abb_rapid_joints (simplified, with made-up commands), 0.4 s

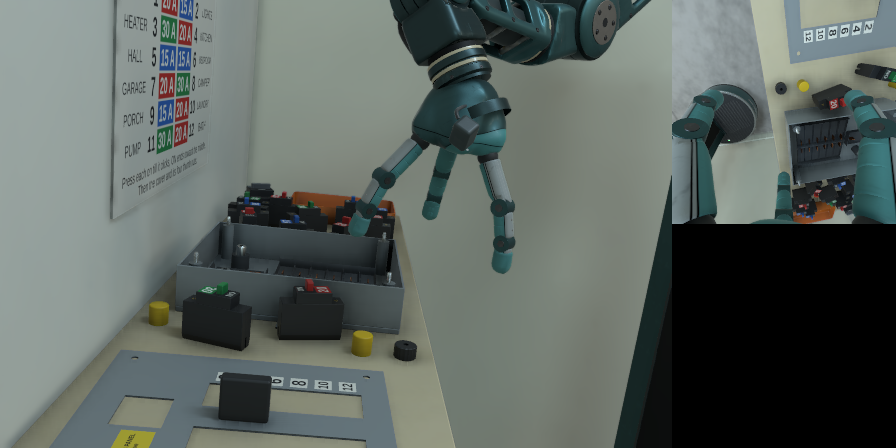R joints -26 48 49 32 -103 82, 546 265 143, 9 -11 -99, 62 -77 15, 148, tips 0 -84 153, 73 42 153, -73 42 153. Torso joints 800. Base. Camera 819 909 300, -25 -94 -23, -97 23 10
MoveAbsJ [-25.8,48.4,48.7,31.6,-102.9,82.5], v10, fine, tool0;
g_MoveTo 147.8;
Set_thumb [0.0,-84.1,152.5];
Set_index [72.7,42.0,152.6];
Set_middle [-72.7,42.0,152.6];
Set_torso [799.8];
Set_base [0.0,0.0,0.0];

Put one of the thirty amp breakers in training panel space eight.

MoveAbsJ [-20.1,34.9,70.4,34.2,-99.1,101.6], v300, fine, tool0;
